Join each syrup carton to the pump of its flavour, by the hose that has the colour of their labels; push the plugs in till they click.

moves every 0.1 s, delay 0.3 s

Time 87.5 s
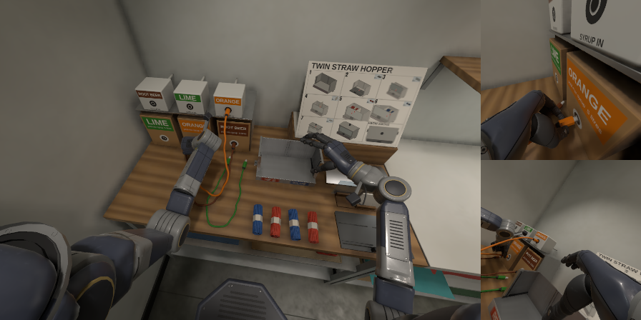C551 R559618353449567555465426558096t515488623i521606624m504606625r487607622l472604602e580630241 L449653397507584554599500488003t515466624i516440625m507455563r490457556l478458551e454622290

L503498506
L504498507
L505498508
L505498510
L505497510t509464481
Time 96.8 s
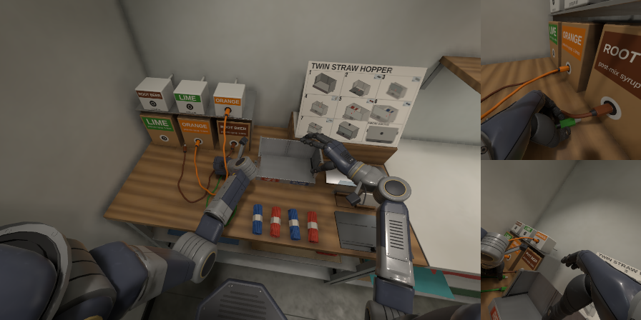C551 R559618353449566555465426558096t515488623i521606624m504606625r487607622l472604602e580630242 L484665382511581558598500482005t517468625i516440625m507457574r490459566l478461559e472626276

L501501498m500500497l500500498
L503499496m500500497r500500497l500500498
L507495493t504460479i508538478m500500497r500500497l500500498
L511491490500500500500
L514486486m500500497r499499497l500499498
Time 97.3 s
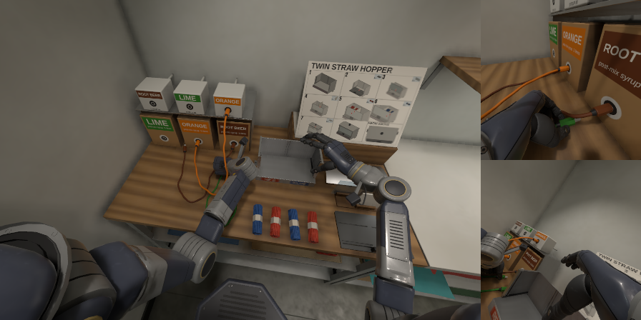C551 R559618353449566555465426558096t515488623i521606624m504606625r487607622l472604602e580630241 L484665382511581558598500482003t517466624i516440625m507456569r491460561l479460555e472626276

L516483483
L515480480t504460478m500500497l500499498
L512479477
L509478475i508539477m500499498r500499499l500499499
L506478474500499500500
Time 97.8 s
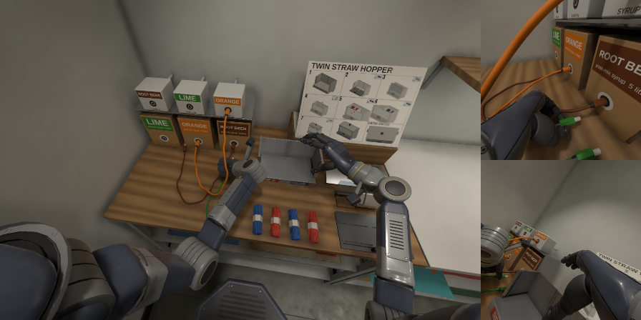C551 R559618353449566555465426558096t515488623i521606624m504606625r487607622l472604602e580630241 L490659375511581558598500482003t517466624i516440625m507456565r490459557l478459552e473627273

L504478473
L504477473499499500500r500499499
L502478472499499500500
L500480472500498500500
L497484471500497500500
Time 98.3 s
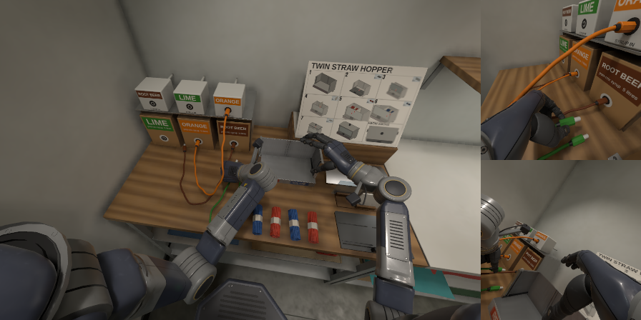C551 R559618353449566555465426558096t515488623i521606624m504606625r487607622l472604602e580630241 L495647361510581558599500483003t517466624i516440625m507455563r490458556l478458551e472629267

L495486471499496500500
L492489470499495500500
L489491469500494500500
L487493469500493500500
L486494470499493500500e494503489
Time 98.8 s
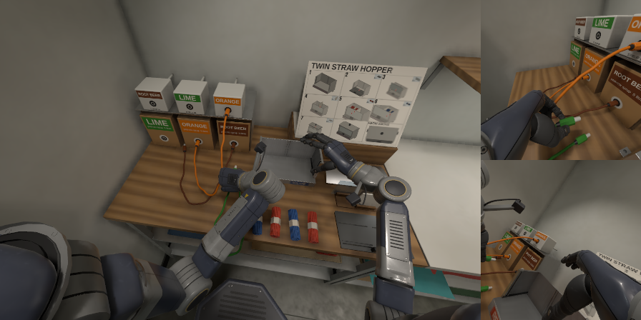C551 R559618353449566555465426558096t515488623i521606624m504606625r487607622l472604602e580630241 L494638345508581558599499488003t517466624i516440625m507455563r490457556l478458551e470631262

L484496473499493500500e498502483
L480498478499493500500e500501479
L476500485500493501500t503462481i507537480e496501481
L472502491500494501500t503466484i507533483r500499499e491502487
L468504496499495500500t502469487i505530486l500500499
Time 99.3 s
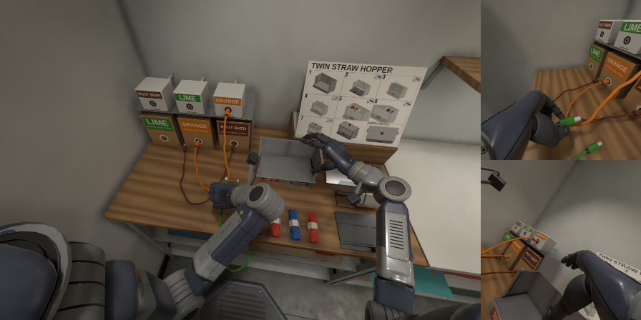C551 R559618353449566554465426558096t515488623i521606624m504606625r487607622l472604602e580630241 L487635330501582558600499500003t517465624i516440625m507455563r490457556l478458551e466633255

L466505500499495500500t501477492i504523491m500499499
L466506502500494500500t501480493i504520492
L466506501500494500500
L466506501499495500500i503521492m500501500
L465506501499495500500
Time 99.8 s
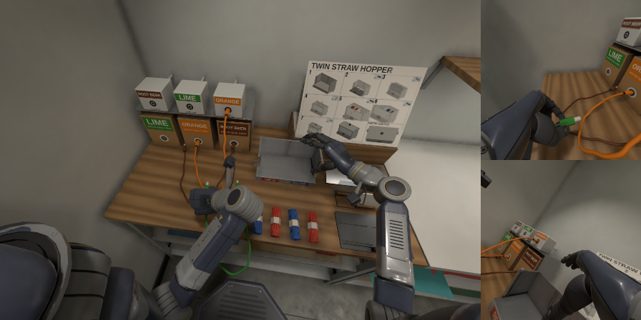C551 R559618353449566554465426558096t515488623i521606624m504606625r487607622l472604602e580630241 L470637327494582557599500510004t516466625i516439626m507454562r490457555l478458550e459634248

L465506501500495500500
L468505501500496500500
L480503501500497500500
hold
L500500499
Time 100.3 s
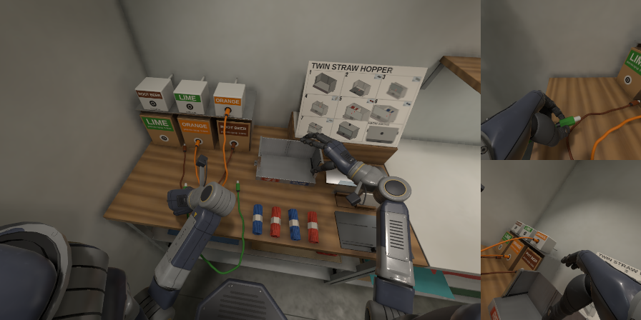C551 R559618353449566555465426558096t515488623i521606624m504606625r487607622l472604602e580630241 L452640328489582555598499520004t516466625i515439626m507455562r490457555l478458550e450634246

hold
hold
hold
hold
hold
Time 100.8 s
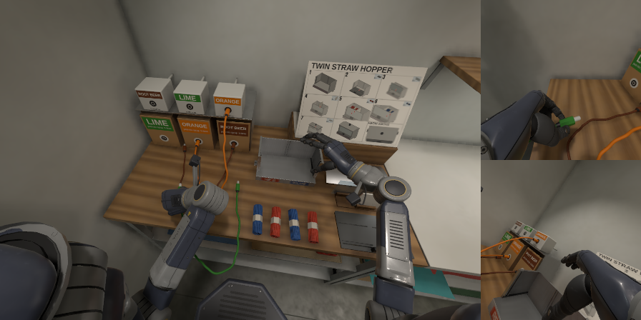C551 R559618353449567555465426558096t515488623i521606624m504606625r487607622l472604602e580630241 L448641328488583555598500522004t516466625i515439626m507455562r490457555l478458550e448634245

hold
L485503501500499500500
L471506504500498500500
L465506506
L466506507
L467506509499501500500t501477491i504523491r500500501l501500501
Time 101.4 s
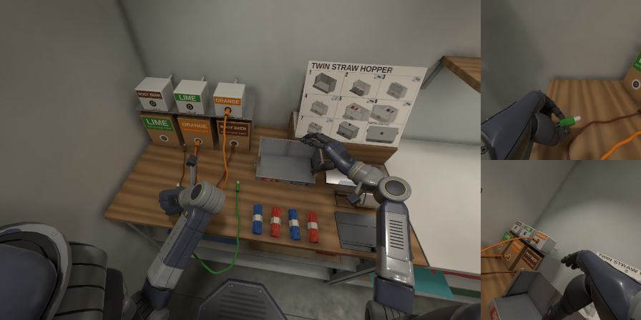C551 R559618353449566555465426558096t515488623i521606624m504606625r487607622l472604602e580630241 L444642329487583555597500523004t516466625i515439626m507455562r490457555l478458550e447634244

L469506511t502473489i505527489
L469507512500502500500t502470487i506530486
L469507513500503500500t503466484i507534483
L468506513500503500500t504463481i508537480
L469506513500503500500t505459478i509540477
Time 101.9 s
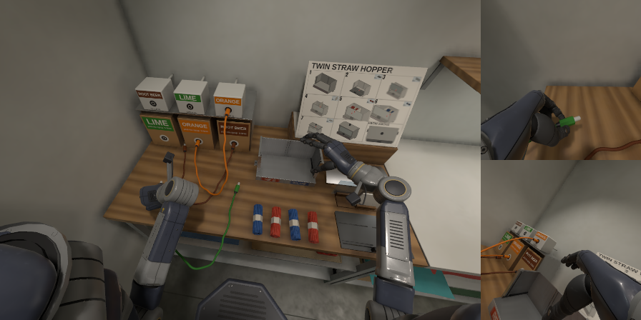C551 R559618353449567555465426558096t515488623i521606624m504606625r487607622l472604602e580630241 L427646334488583554597500523003t516466625i515439626m507455562r490457556l478458551e445633242

L472506515500503500500
L476505518500504501500t504460478i509540476
L481505522500505501500e535498526
L486505526500506500500
L492505529500507500500
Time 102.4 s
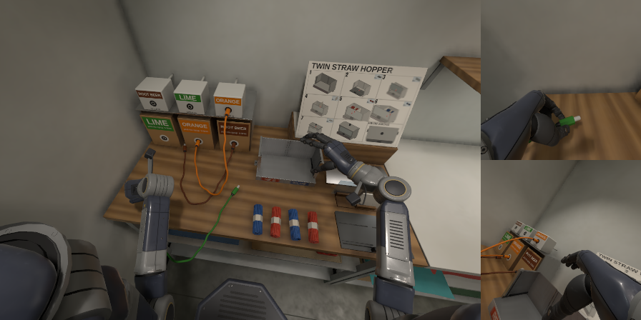C551 R559618353449567555465426558096t515488623i521606624m504606625r487607622l472604602e581630241 L410650342491584554599499517003t517465624i515439626m507455562r490457556l478458551e452634244

L493503532500507501500
L496503534501508500500
L497502534501508500500
L498502534500507500500
L499501535500506501500
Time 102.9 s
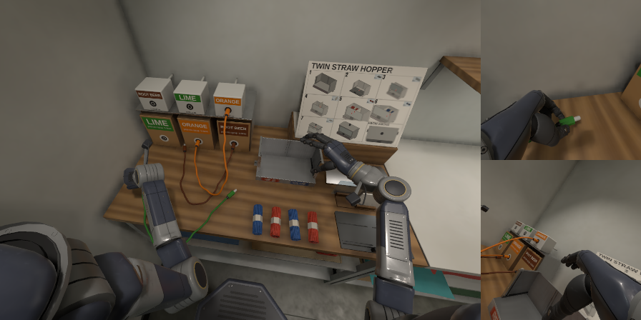C551 R559618353449567555465426558096t515488623i521606624m504606625r487607622l472604602e580630241 L404653358498584554600500505003t517465624i515439626m507455562r490457556l478458551e468631262

L500501535500505501500
L502500534500503500500
L504499534
L504499532
L504499527
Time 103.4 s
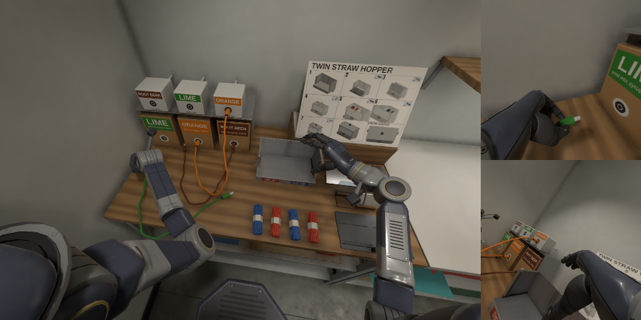C551 R559618353449567555465426558096t515488623i521606624m504606625r487607622l472604602e580630241 L403654376504584554600500493003t517465624i515439626m507455562r490457556l478458551e471625280

L503498523
L502498517t503463481i508538479
L502499512t501471487i506531485m500499500r499500499l500499499
L501499506t500478491i504524490m500499499r499499498
L501499503t500481493i504521492
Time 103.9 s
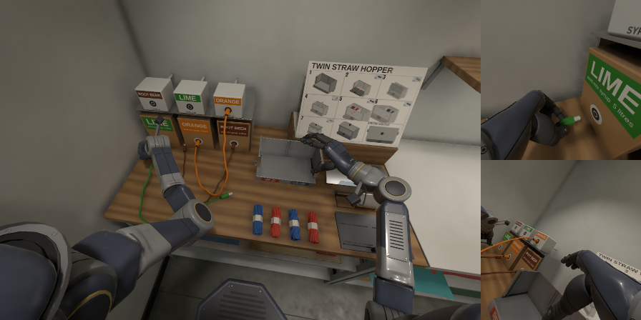C551 R559618352449567555465426558096t515488623i521606624m504606625r487607622l472604602e580630241 L405654392504584554600499493003t517465624i515439626m507455562r490457556l478458551e469617293

Lm499500500r500500499
Lt505481493i495521491r500501501l500501500
hold
Lt508479493i502521492m500500501
hold
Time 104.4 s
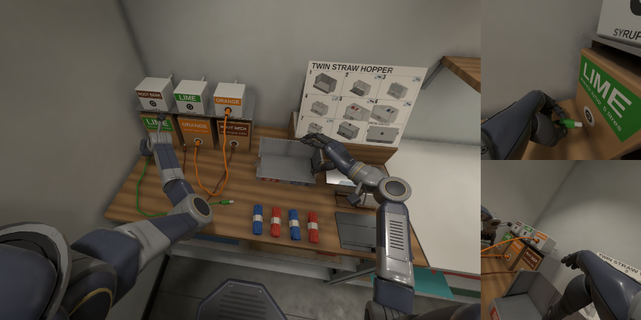C551 R559618352449567555465426558096t515488623i521606624m504606625r487607622l472604602e580630241 L405654395504584554600500493003t512465624i519440626m506454561r490456555l478457550e469615296

hold
Lt501479492i504520492l501500501
hold
hold
hold
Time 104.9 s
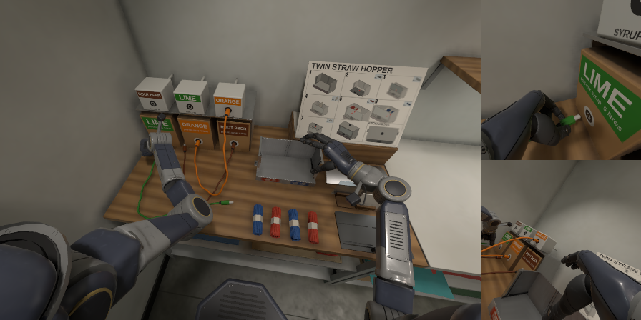C551 R559618352449567555465426558096t515488623i521606624m504606625r487607622l472604602e580630241 L405654395504584554600500493004t519466625i515439626m506455562r490457556l477458550e469615296

hold
hold
hold
L501499503
L502497507
L502497508
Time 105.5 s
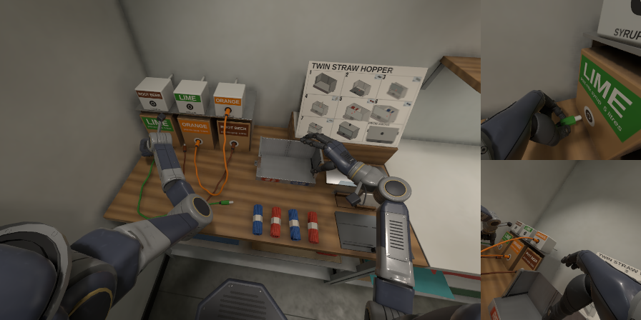C551 R559618352449567555465426558096t515488623i521606624m504606625r487607622l472604602e580630241 L405654395504584554600500493004t518466625i518439626m506454562r490457556l478458551e469615296

L502498506
L502499505
L501499505
L500499504
L500499504
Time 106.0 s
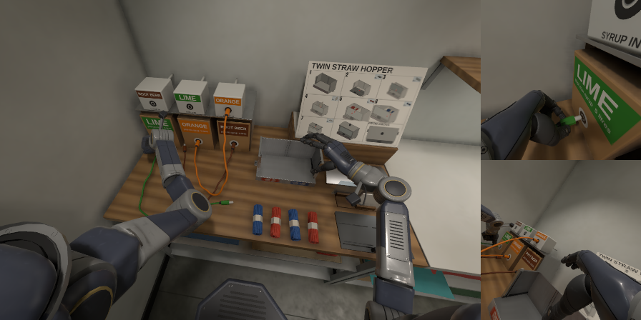C551 R559618352449567555465426558096t515488623i521606624m504606625r487607622l472604602e580630241 L406654399504584554600500493004t518466625i518439626m506454562r490457556l478458551e468613299

hold
hold
L501499500t502476490i502525489
Lt503472488i503529486
Lt504466484i505534482
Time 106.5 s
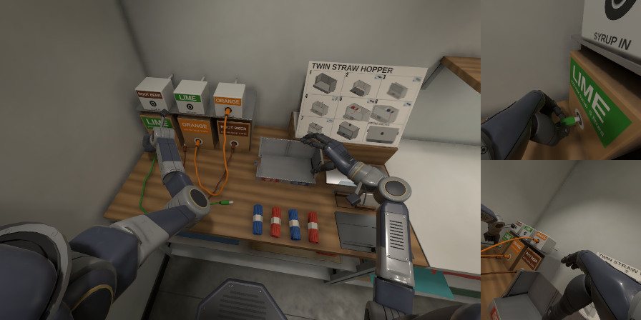C551 R559618352449567555465426558096t515488623i521606624m504606625r487607622l472604602e580630241 L406654401504584554600500493004t517466625i518439626m506454562r490457556l478458551e467612301

L500499501t505463481i506537479
L500499503t505464482i507536481
L501499504t504470486i506530486
L502499505t505467484i507533483
L502499506t505463481i508537480
L503498507t506460478i509540476
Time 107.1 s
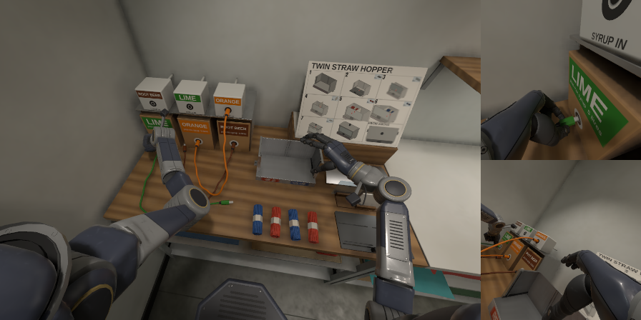C551 R559618353449566555465426558096t515488623i521606624m504606625r487607622l472604602e580630241 L406654401504584554600500493003t516465625i515440626m506454562r490457556l478458551e466611301

L504498508
L504498509
Lt507462479
hold
L503499504
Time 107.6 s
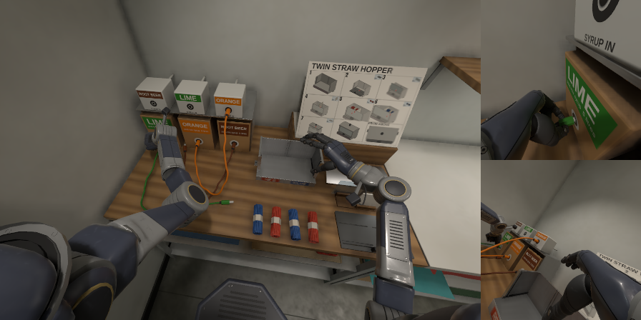C551 R559618353449566555465426558096t515488623i521606624m504606625r487607622l472604602e581630242 L407654404504585553600500494003t515464624i515438626m506454562r490457556l478458551e466610303

hold
L503499503
L501499500
L499500497t508464480
L499500496
L500500496
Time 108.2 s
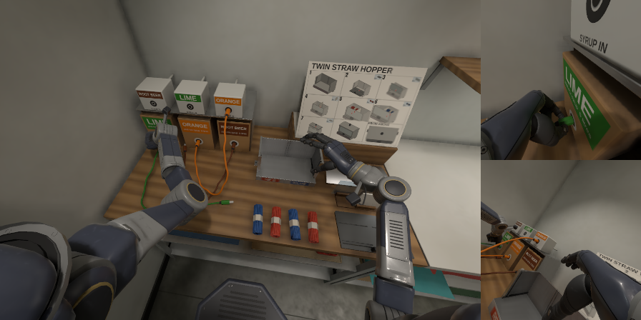C551 R559618353449567555465426558096t515488623i521606624m504606625r487607622l472604602e581630242 L407653405504585553600500494002t515463624i515437626m506454562r490457556l478458551e465609304

hold
L500499499t505471486i507533484
Lt501490497i502512497
Lt500501500i500499500
Lt500502500i500498500
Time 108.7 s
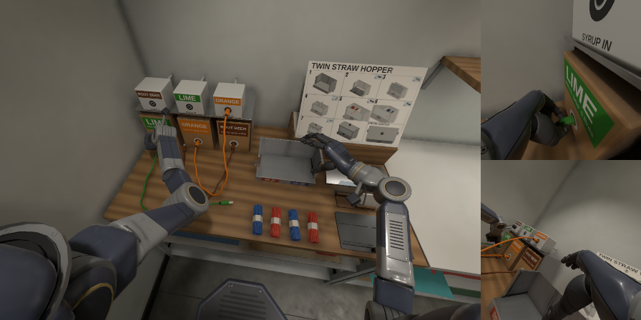C551 R559618352449567554465426558096t515488623i521606624m504606625r487607622l472604602e580630241 L407654403504584554600500493002t517463624i515438626m506454562r490457556l478458551e466610302

Lt500502500i499497500
L500499499t500503500i500496500
L500499499t500508500i500495499m500502504r500502503l501502502
Lt499507500i500498499m500503505r501503504l501503503
Lm500501505r500500505l500501504
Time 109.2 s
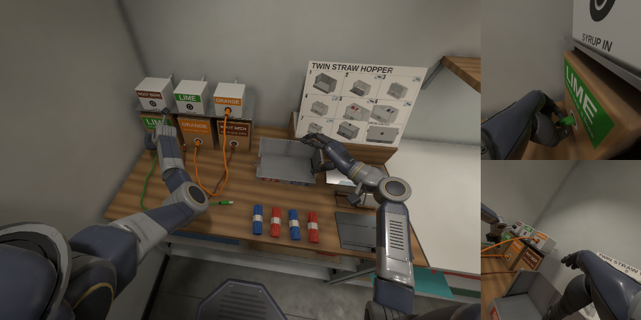C551 R559618352449567555465426558096t515488623i521606624m504606625r487607622l472604602e580630241 L407654404504584554600500493007t516467624i515435626m506454562r490457556l478458551e465610302

Li500501500m500499505r500500503l500501503
Lm500500504r500500502
Lm500500502r500500502l501500502
Li500501500m500500502r500500502l501500502
Lm500500502r500500502
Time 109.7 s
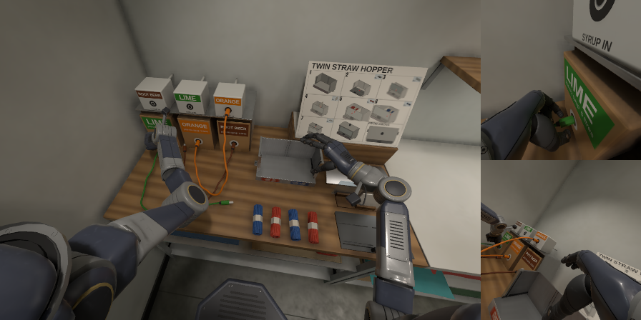C551 R559618352449567555465426558096t515488623i521606624m504606625r487607622l472604602e580630241 L407654404504584554600500493015t516474624i515431625m506456568r490459561l478461555e466610302

Lr500500502l500500502
Lm500500502r500500502
L499495496m500500502l500500502
L499490493r500501501e507499499
L503484490r500501501
L509481487501499500500
L519484486502497500500
